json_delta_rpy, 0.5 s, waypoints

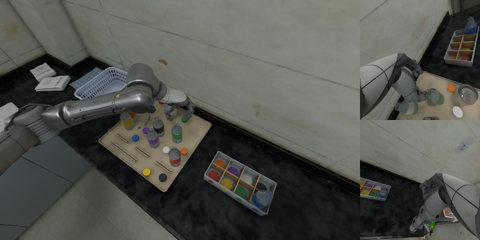R 631 -150 1207, 0 0 -100, 100 0 0, 104, tips 9 -10 133, 25 112 135, 7 113 135, -11 113 131. L 670 407 958, 0 0 -100, -95 31 0, 52, tips 13 -17 134, 26 -85 135, 7 -85 135, -11 -44 71. Base. Camera 451 71 1470, 33 50 -80, 81 -58 -3

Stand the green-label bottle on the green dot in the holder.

{"right": {"position": {"x": 0.2, "y": -0.1, "z": -0.1}, "rotation": {"roll": 0.1, "pitch": 0.0, "yaw": 0.0}}, "left": {"position": {"x": -4.1, "y": 19.5, "z": -25.1}, "rotation": {"roll": 0.6, "pitch": -0.1, "yaw": 0.5}, "thumb": {"thumb_x": 0.3, "thumb_y": 0.0, "thumb_z": 0.0}, "index": {"index_x": 0.2, "index_y": 0.2, "index_z": -0.3}, "middle": {"middle_x": 0.0, "middle_y": -0.1, "middle_z": 0.0}, "ring": {"ring_x": 0.0, "ring_y": 0.0, "ring_z": 0.1}}, "base": {"forward": -0.1, "left": 0.0, "turn_left": 0.0}}
